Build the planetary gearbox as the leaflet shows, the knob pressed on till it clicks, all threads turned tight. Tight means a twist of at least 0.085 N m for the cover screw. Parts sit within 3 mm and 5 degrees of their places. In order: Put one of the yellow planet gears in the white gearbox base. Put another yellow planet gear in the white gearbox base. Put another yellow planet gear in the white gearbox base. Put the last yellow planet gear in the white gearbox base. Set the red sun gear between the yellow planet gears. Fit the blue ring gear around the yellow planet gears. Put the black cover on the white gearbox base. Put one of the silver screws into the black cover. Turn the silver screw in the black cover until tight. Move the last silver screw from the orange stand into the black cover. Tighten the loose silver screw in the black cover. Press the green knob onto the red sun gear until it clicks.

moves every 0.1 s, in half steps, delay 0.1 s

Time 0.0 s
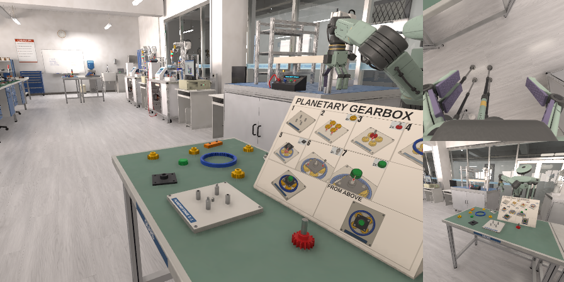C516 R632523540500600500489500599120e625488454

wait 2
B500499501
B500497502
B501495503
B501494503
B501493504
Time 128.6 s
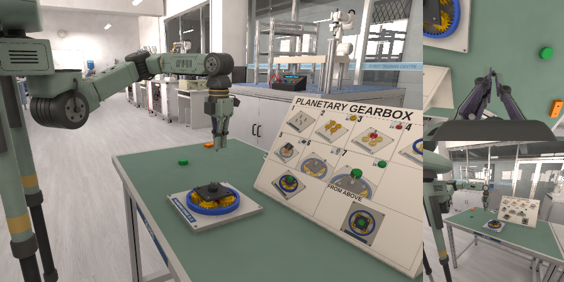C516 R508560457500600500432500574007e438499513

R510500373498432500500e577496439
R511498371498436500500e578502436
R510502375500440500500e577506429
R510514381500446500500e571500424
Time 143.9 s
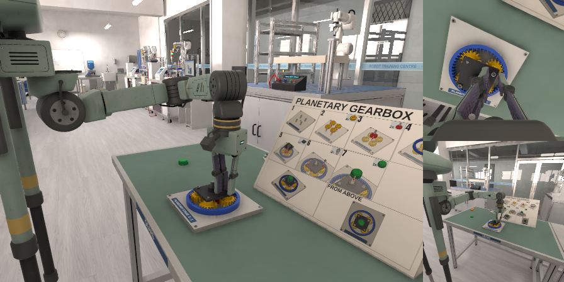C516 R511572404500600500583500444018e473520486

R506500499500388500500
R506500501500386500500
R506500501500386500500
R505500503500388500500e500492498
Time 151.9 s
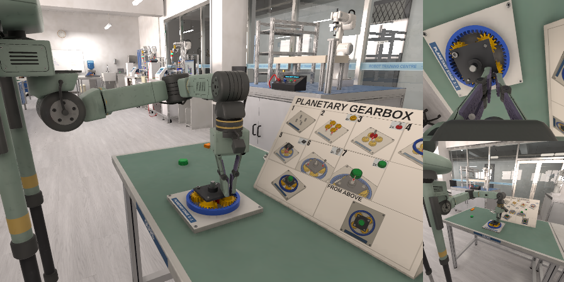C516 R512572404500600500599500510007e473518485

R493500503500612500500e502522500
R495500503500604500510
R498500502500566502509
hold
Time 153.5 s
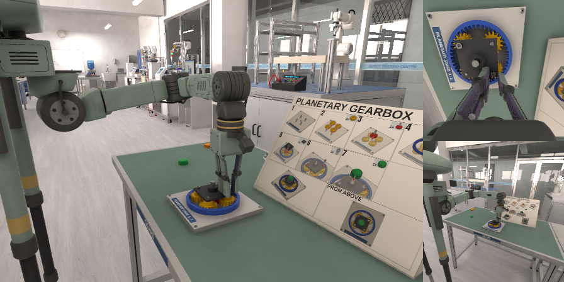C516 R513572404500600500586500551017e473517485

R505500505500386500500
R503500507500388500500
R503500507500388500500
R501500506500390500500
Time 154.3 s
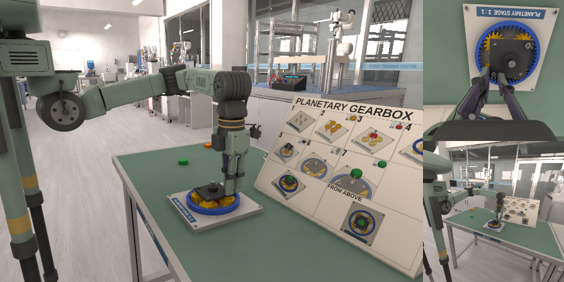C516 R514572407500600500442500581017e471511486

R495500503500434500500
hold
hold
R500500500500500500500
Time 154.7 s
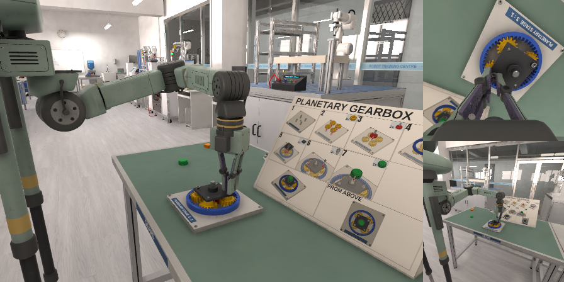C516 R513572407500600500415500552008e470508487

hold
hold
hold
R500500500500508500500
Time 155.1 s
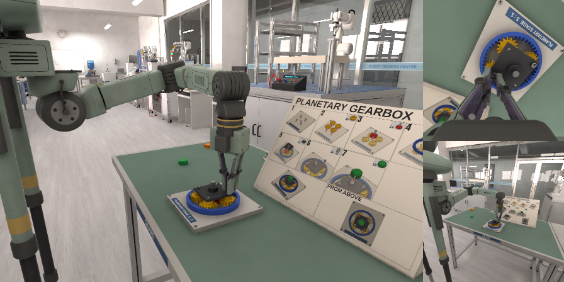C516 R513572407500600500415500552008e470508487

R502500498500546500500
R505500497500588500500
R503500495500608500500
R503500495500610500500
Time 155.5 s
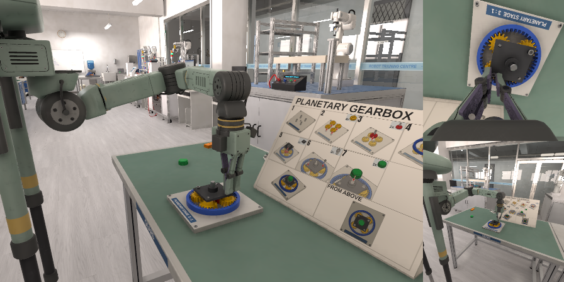C516 R514572407500600500445500583007e471510486

R501500494500612500500
R501500494498614500500
R499500494500612500500e507526497
R497500493500612500500
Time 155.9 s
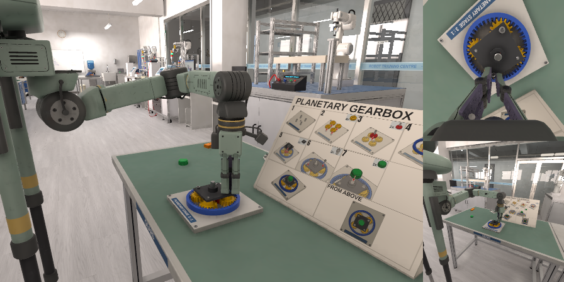C516 R514572405500600500524500597007e472513486

R497500493500610500500
R495500495500612502500
R495500497500612502500
R495500497498610500500
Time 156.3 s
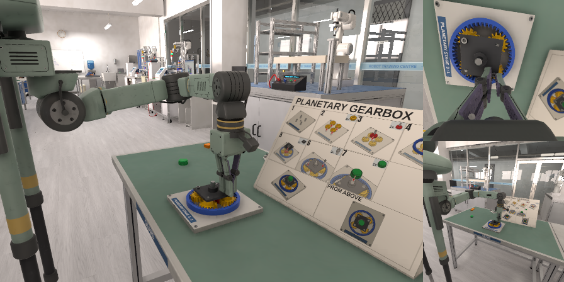C516 R513572404500600501587500549007e473517485

R494500499498612500500
R494500499500614500500
R494500501500612500500
R494500501500604500510
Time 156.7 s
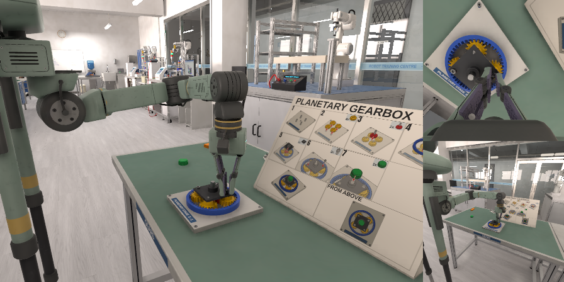C516 R512572404500600500595500469007e473520486

R496500501500566502509
Re502512498
R500500500500504500500
hold
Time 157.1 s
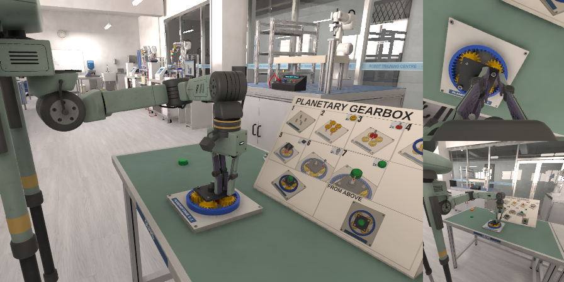C516 R511572404500600500576500434017e473522486

hold
hold
R504500501500454500500
R506500499500408500500
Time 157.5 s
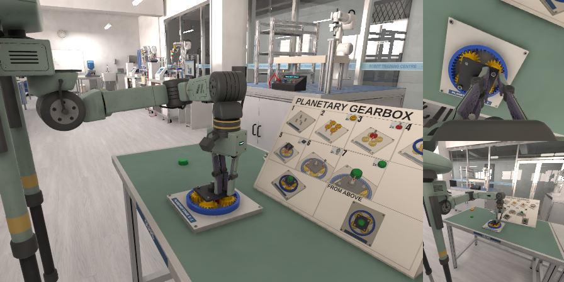C516 R511572404500600500577500437017e473522486

R509500498500388500500
R507500497500388500500
R506500501500386500500
R506500501500386500500
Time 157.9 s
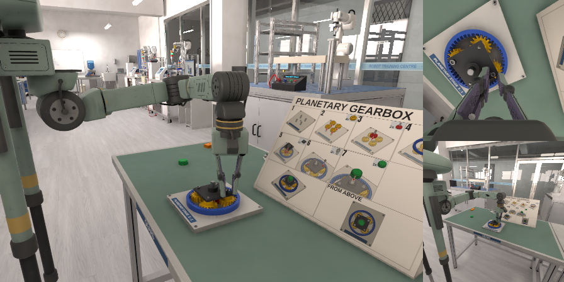C516 R513572404500600500599500512017e474519485

R505498503500384500500
R505498503500386500500
R505500505500388500500e498494502
R503500507500388500500
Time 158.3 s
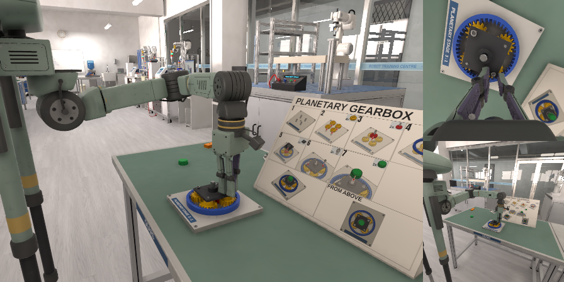C516 R514572405500600500558500582017e473516485

R503500507500386500500
R501500506500386500500
R499500506500386500500
R496500507500388500500
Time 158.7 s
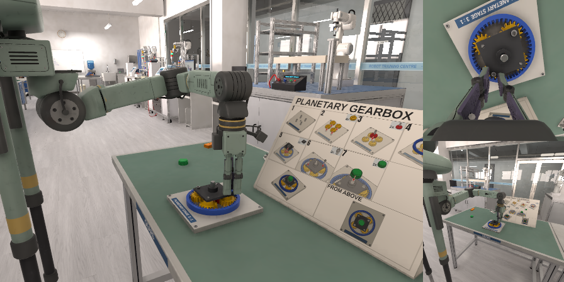C516 R514572406500600500478500597017e472513486

R494500507500390500500
R495500505500396500483
R498500502500434500500
hold
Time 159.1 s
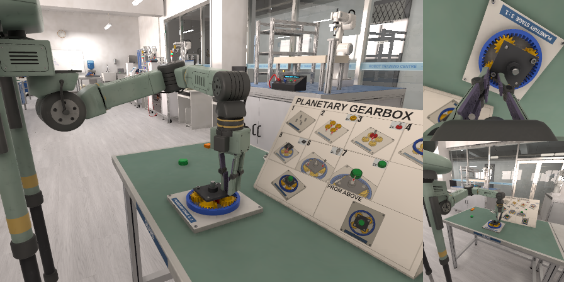C516 R513572407500600500416500555014e470508487

hold
R500498500500500500500
hold
hold
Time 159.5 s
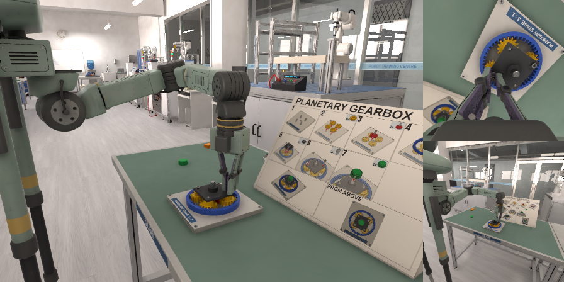C516 R513572407500600500414500551008e470508487

hold
R500498500500508500500
R502498498500546500500
R503498497500588500500e506522499
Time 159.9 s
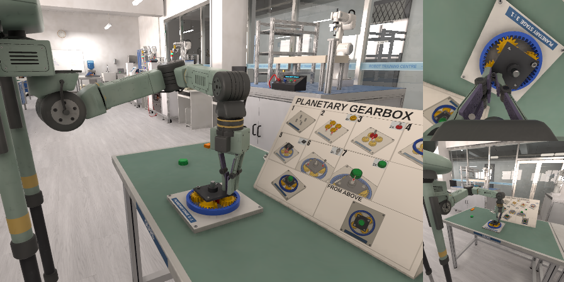C516 R513572407500600500417500556007e470508487

R503498495500608500500
R501498494500610500500
R501498494500616500500
R499498494500612500500
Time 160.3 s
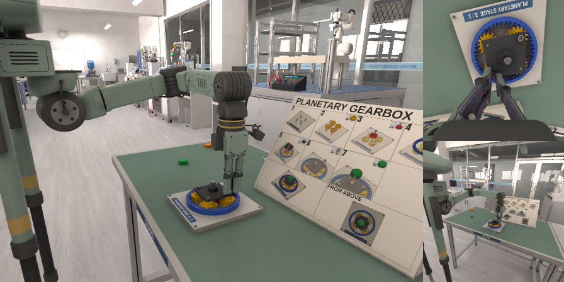C516 R514572406500600500481500598007e472512486

R497498493500612500500
R497500493500614500500
R495498495500612502500e504520499
R495498497500612502500
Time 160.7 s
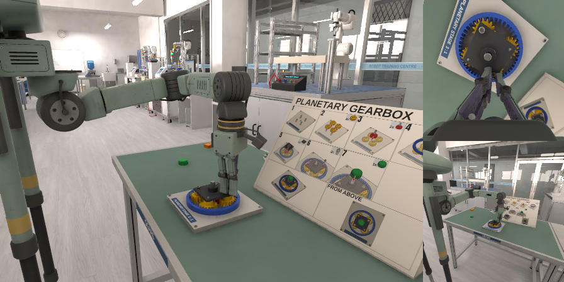C516 R514573405500600500559499581007e473515485

R495498497500614500500
R494498499500612500500
R494500501500614500500
R494500501500612500500
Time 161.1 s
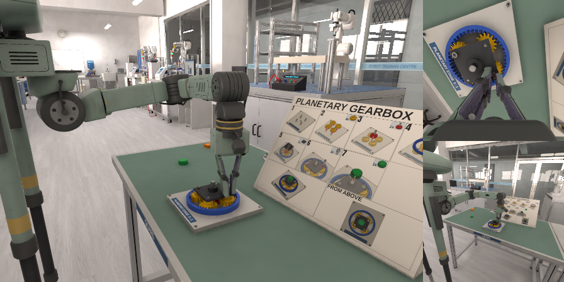C516 R512573404500600500599500510007e473519485

R493500503500612500500e499516504
R495498503500606500510
R497498503500568500500
R500498502500526500500
